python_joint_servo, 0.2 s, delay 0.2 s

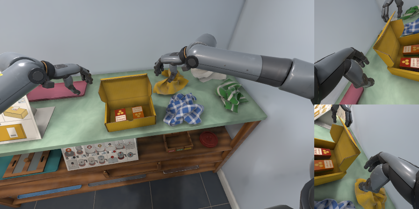R joints 65 69 -66 103 84 -36 6, 665 -149 990, 14 15 -98, 72 67 20, 47, tips 17 15 124, 26 78 125, 6 79 125, -15 79 121. L joints 42 64 -36 103 77 -50 -1, 660 201 990, 16 -14 -98, -74 63 -21, 48, tips 16 -15 124, 26 -78 125, 6 -79 125, -15 -79 121. Torso joints 639. Base. Camera 128 -15 1394, 67 -13 -73, -19 -98 0
right.servo_j([1.140, 1.210, -1.151, 1.792, 1.466, -0.628, 0.108])
right.gripper.move(0.047)
right.move_thumb(0.017, 0.015, 0.124)
right.move_index(0.026, 0.078, 0.125)
right.move_middle(0.006, 0.079, 0.125)
right.move_ring(-0.015, 0.079, 0.121)
left.servo_j([0.741, 1.114, -0.629, 1.793, 1.343, -0.874, -0.020])
left.gripper.move(0.048)
left.move_thumb(0.016, -0.015, 0.124)
left.move_index(0.026, -0.078, 0.125)
left.move_middle(0.006, -0.079, 0.125)
left.move_ring(-0.015, -0.079, 0.121)
torso.move(0.639)
base.move(0.000, 0.000, 0.000)

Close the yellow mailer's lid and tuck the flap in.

right.servo_j([1.167, 1.107, -1.183, 1.800, 1.249, -0.652, 0.350])
right.move_index(0.027, 0.078, 0.125)
right.move_middle(0.006, 0.078, 0.124)
right.move_ring(-0.016, 0.079, 0.121)
left.servo_j([0.796, 1.024, -0.698, 1.814, 1.167, -0.892, 0.165])
left.move_index(0.027, -0.079, 0.125)
